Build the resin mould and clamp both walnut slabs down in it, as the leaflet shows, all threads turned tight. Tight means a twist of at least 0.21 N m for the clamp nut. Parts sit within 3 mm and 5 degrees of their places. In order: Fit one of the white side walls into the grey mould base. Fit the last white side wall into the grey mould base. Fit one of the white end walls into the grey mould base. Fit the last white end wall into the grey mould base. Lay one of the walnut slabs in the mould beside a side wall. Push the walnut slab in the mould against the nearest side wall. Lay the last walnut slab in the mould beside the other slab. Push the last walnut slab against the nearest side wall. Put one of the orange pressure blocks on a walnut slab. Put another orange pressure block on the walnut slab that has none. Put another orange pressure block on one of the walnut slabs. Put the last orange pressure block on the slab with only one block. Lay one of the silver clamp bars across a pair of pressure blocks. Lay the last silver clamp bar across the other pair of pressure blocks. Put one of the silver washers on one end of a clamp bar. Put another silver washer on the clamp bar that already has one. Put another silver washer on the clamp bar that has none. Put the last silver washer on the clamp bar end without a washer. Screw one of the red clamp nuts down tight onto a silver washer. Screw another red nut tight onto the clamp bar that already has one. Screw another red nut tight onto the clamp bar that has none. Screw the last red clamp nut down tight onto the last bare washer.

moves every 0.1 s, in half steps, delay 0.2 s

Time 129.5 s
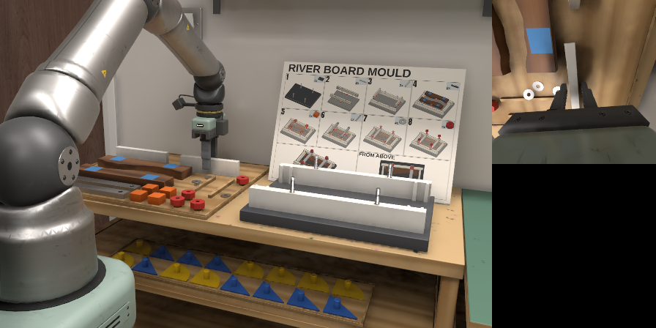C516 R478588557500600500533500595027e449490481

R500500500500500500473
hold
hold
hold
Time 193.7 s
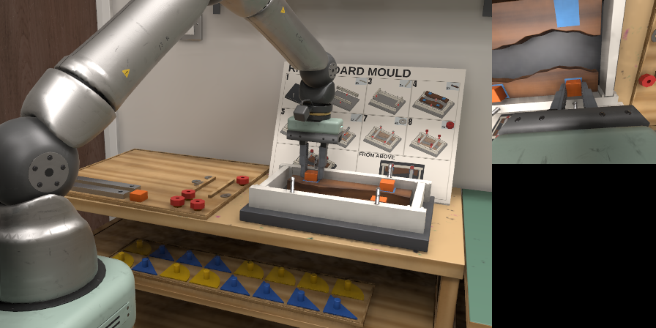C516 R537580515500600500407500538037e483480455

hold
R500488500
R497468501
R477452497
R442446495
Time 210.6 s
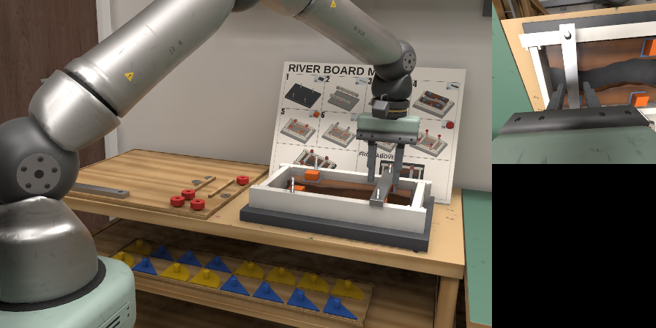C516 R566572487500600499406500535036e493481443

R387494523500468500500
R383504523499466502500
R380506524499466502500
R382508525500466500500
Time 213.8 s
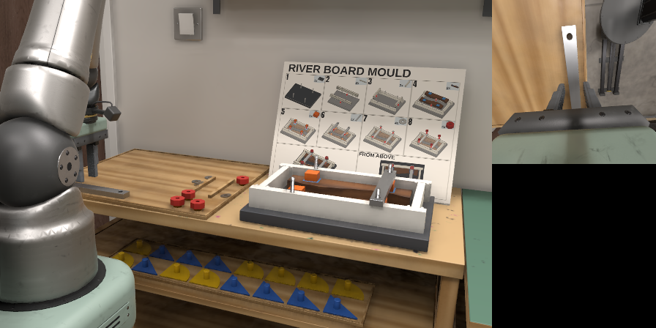C516 R412585518500600500463499407036e439465458

R502518501
R502508501
R500502500
R500500500500500500464
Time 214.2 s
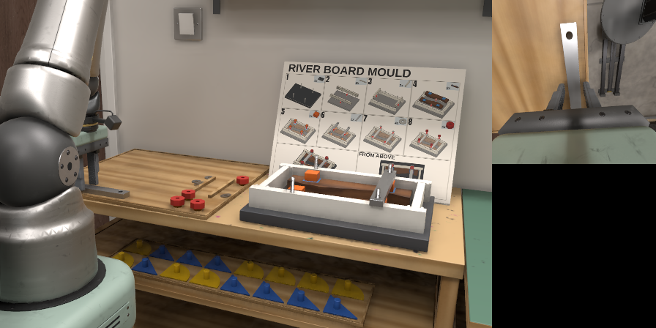C516 R412589519500600500463499407036e439467461

hold
R500500500
hold
hold
hold
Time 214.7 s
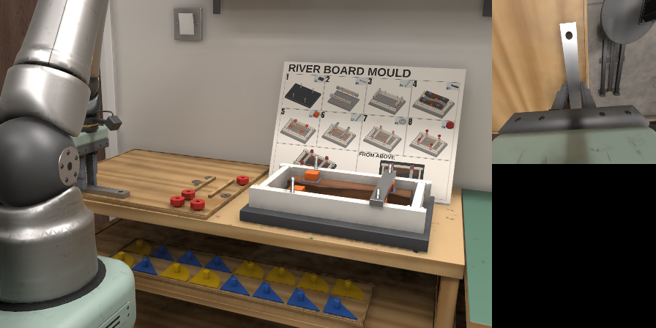C516 R412589519500600500463500407024e439467461

R505482498500502500500
R515462497500506500500
R548454493500518500500
R582456488500532500500
R607462485500540500500
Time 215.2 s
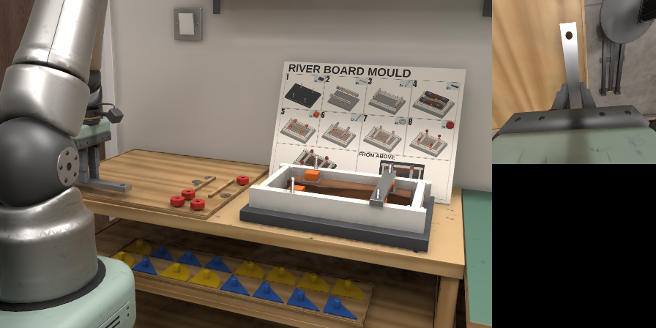C516 R417583518500600500456500410024e441463455

R616470483500544500500
R621476483500544500500
R621476483500544500500
R620476485498546499500
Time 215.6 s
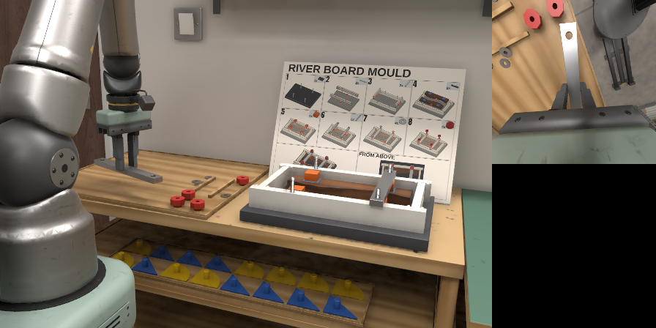C516 R442576514499600500429500429024e447458445

R620476485499546497500
R619478482501544498500
R619476482500544500500
R621476483500546500500
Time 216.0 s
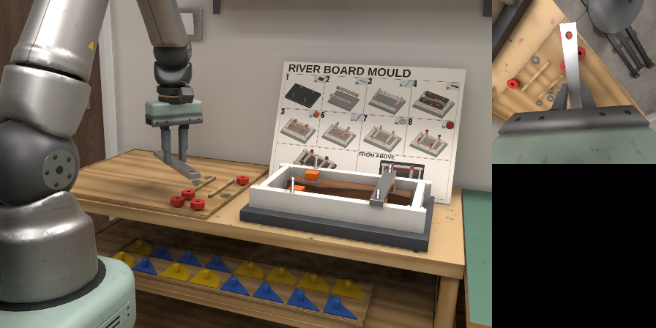C516 R469571510500600500409500458024e452457440

R621476483500546500500
R619476482500544500500
R618478484500544500500
R620478485498546499500
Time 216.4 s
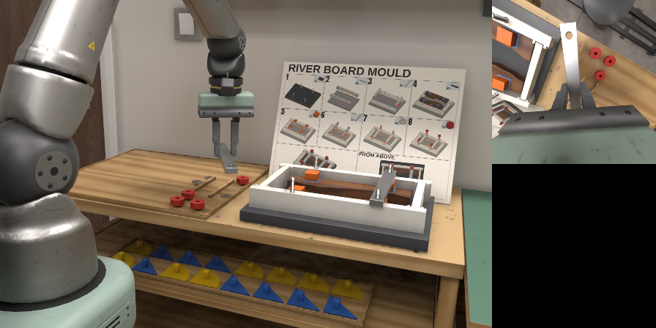C516 R493566507499600500401499488024e458458439

R618478484499546497500
R612484483501542498500
R598492484500536500500
R563508491500522500500
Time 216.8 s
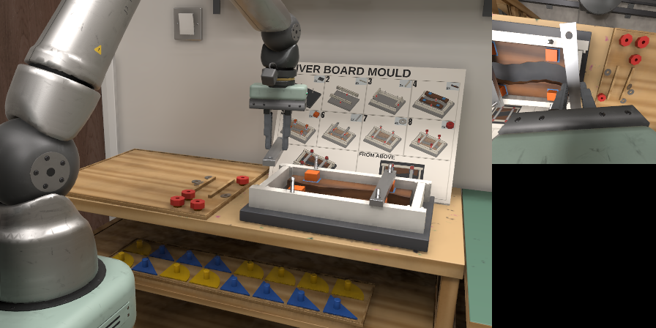C516 R522561502500600500404500527024e469463441

R526520497501510498500
R507516499
R503508499
hold
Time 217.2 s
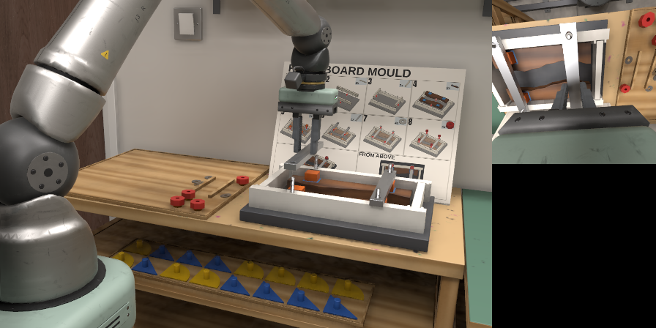C516 R531564501500600500407500538024e473466443

hold
hold
R500512500
R501524498
R501530498
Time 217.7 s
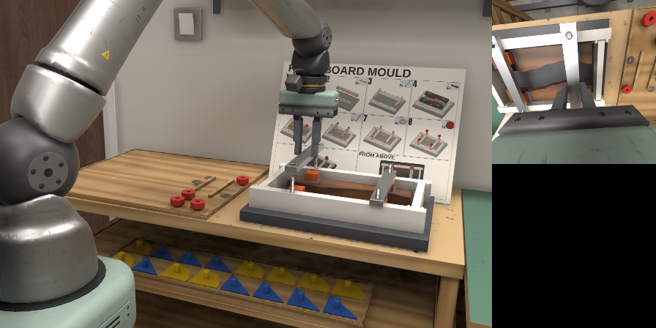C516 R531564501500600500407500537024e474467444

R498528499
R500530500
R500530500
R500520500
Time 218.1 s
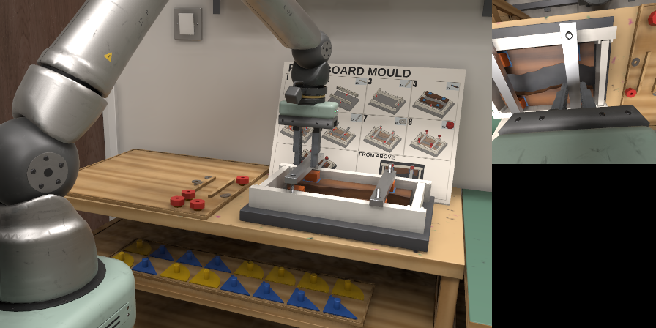C516 R531571501500600500407500537024e475469445

R498508499
hold
hold
R500502500500500500510
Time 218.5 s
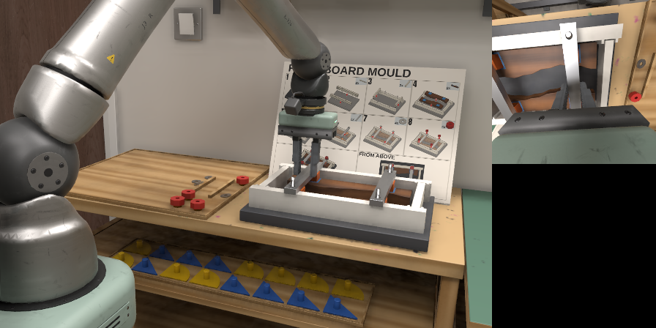C516 R531575501500600500407500537024e476469446

hold
hold
hold
R499496502
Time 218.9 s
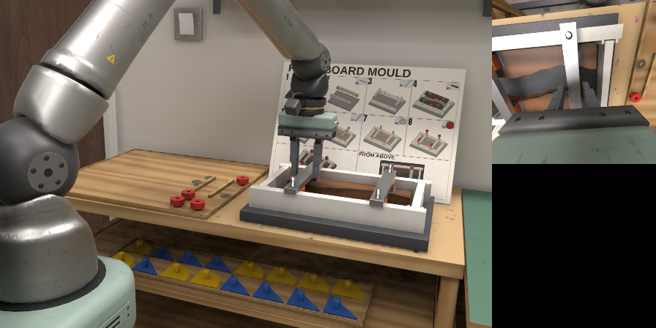C516 R531575501500600500407500537034e476470446

R494484508500496500500
R480472517500488500500
R452476541500472500500
R427488564500458500500
R411498578500450500500
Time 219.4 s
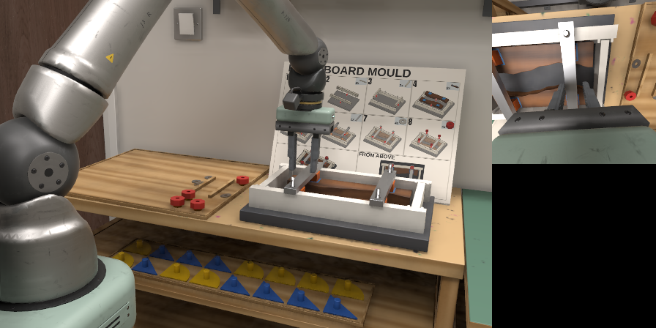C516 R528571504500600500405500531034e473468446

R405504582500448500500
R404510583500448500500
R404514583500446500500
R405520582500446500500
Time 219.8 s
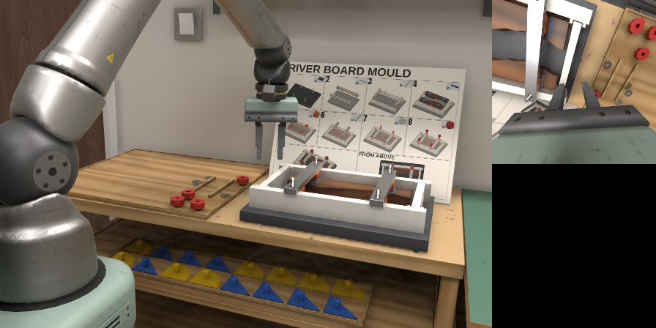C516 R508571521500600500400500492034e468470453

R407526581500448500500
R415532576500452500500
R427536564502458501500
R453538539502474501500
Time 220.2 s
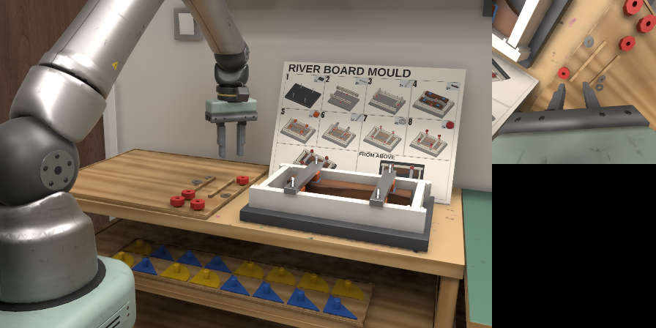C516 R487576540500600500412500453034e465476464

R480534517500490500500
R495520506500496500500
hold
R501500498
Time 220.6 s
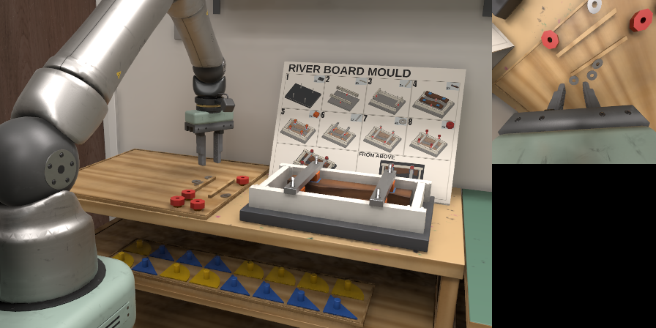C516 R478583547500600499421500439034e464481469

hold
R501502498
R500512500
R502524501
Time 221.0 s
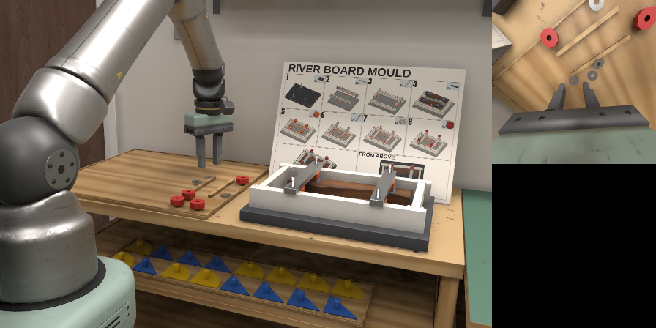C516 R478584547500600500421500438034e464481469

R500530500
R500530500
R500522500
R500514500
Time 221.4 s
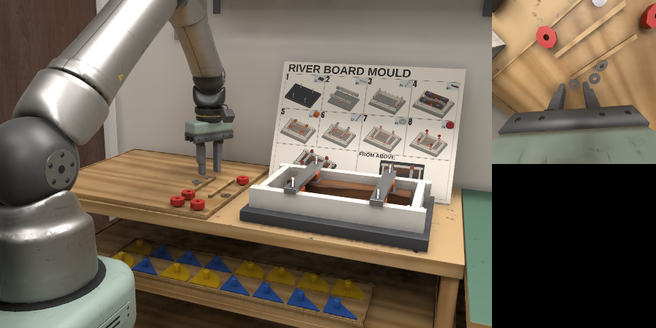C516 R478590547500600500421500438034e465484471

hold
R500502500
R500502500500500500494
hold
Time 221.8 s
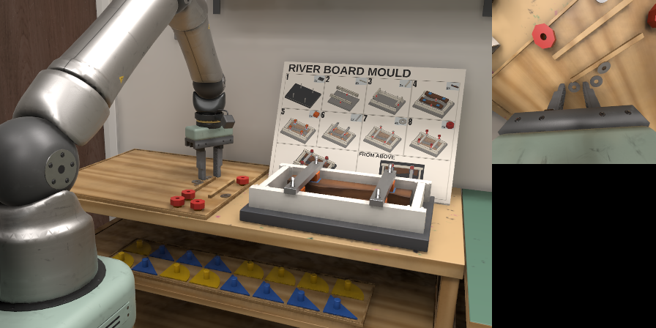C516 R478591547500600500421500438033e465485472

R500502500500500500494
R498502499500500500494
R500502500500500500494
hold
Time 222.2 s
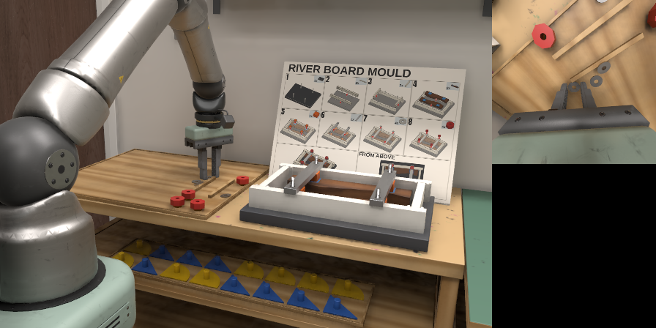C516 R478591547500600500421500438022e465484472

R500502500500500500494
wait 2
R503484499500500500490
R507462495
R522438478
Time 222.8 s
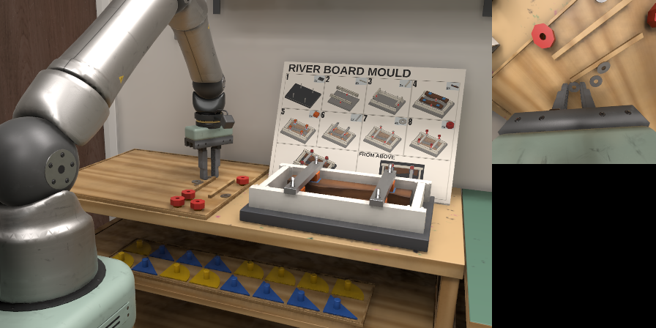C516 R478590547500600500421500438022e465484471

R541430458
R561444437
R577464423
R585474416
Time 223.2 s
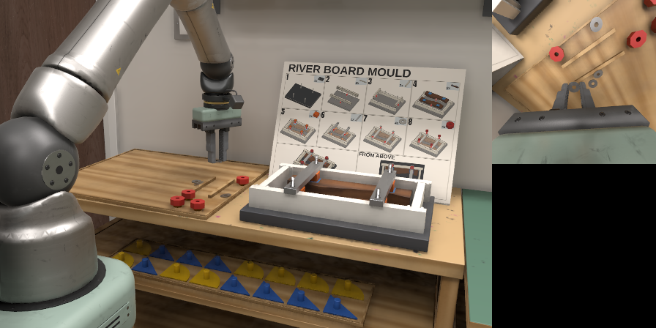C516 R487577538500600500421500438022e467475461

R586478414
R585482416
R585482416
R585482413
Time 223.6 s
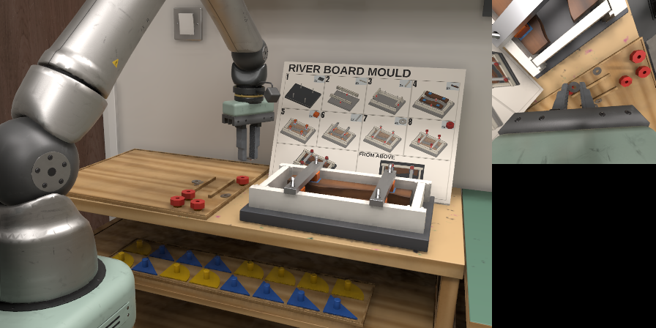C516 R506572519500600500421500438022e472468448

R585482413
R585482416
R585480416
R585480416
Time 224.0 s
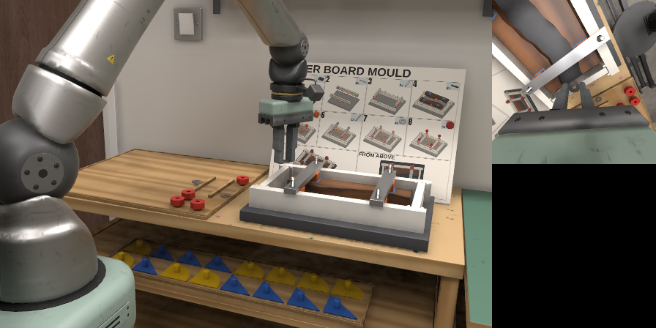C516 R525568500500600500421500438022e477465437

R585482416e528502458
R586482414498500499500e530506459
R584484415
R578490421
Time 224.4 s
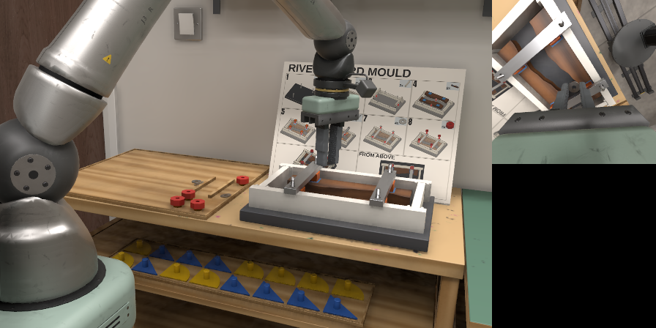C516 R545563480500600500421500438022e482465428

R568498432
R544512457
R518522482
R504516496
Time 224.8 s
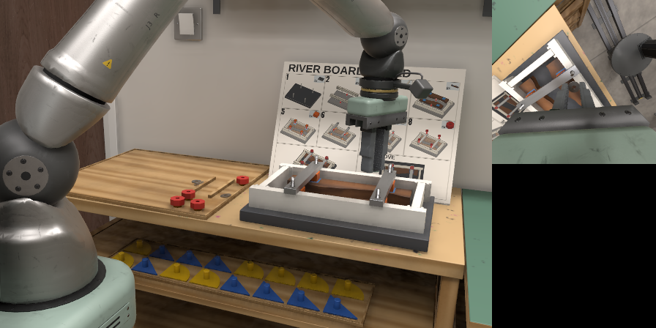C516 R559563466500600500421500438022e488468423

R503508499
hold
R500502500
hold
